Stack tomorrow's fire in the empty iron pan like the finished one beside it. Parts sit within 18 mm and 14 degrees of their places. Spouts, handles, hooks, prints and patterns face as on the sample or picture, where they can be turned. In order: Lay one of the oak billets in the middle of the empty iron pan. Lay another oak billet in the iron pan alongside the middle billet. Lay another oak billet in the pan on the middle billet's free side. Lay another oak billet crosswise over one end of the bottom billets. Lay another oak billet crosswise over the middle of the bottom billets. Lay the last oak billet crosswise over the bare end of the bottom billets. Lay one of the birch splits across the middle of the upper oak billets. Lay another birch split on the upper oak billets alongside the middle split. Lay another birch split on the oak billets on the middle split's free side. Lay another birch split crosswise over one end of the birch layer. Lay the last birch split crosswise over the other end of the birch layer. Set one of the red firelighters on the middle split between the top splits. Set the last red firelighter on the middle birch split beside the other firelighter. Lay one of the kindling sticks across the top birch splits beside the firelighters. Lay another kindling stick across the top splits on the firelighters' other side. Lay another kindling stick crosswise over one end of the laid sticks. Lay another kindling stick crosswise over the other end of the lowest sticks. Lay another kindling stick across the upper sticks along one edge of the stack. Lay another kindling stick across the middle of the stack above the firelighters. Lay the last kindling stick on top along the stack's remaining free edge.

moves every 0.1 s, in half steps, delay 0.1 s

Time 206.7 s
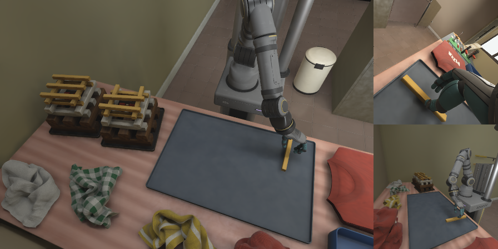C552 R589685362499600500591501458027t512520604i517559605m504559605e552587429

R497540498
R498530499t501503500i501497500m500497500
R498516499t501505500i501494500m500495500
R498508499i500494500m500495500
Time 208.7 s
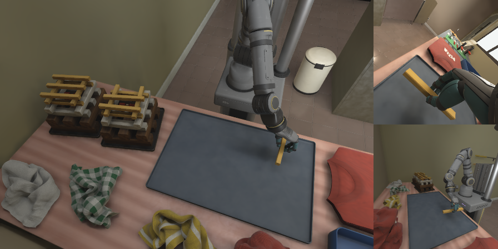C552 R579679362500600500587500451011t513527604i518550605m503551605e552586433

R374438510500526500500
R370442512500528500500t502514495
R371446515500528500500t502516494i499489496
R369448516500528500500t503519493i499487495m501495498
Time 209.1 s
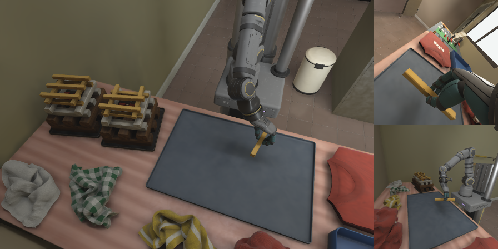C552 R558668363500600500578500438011t513526604i518549605m503551605e554583442

R369450521501528498500t503521492i498486494m501494497
R369450523502530501500t503522491i498484493m500493497
R369452526502530501500m500493497
R370452529502530501500t503522491
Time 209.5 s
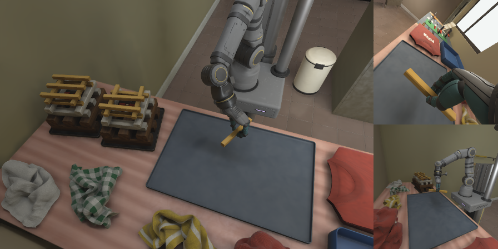C552 R536660367500600500567500426011t513527604i517550605m503550605e554582445

R370454532500530500500
R371454535500532500500
R373456539500532500500t503521492i500485494m500494498
R374456543502532501500
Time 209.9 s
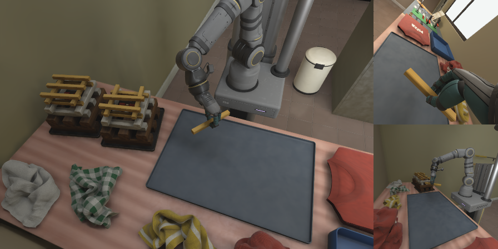C552 R514652372500600500552500415011t513527604i517550605m504550605e551583446

R374458547500532500500t502519493m500495498
R374460550500532500500t502518493i499487494
R376462554500532500500t502517494i499487495
R376464557502532501500i499488495
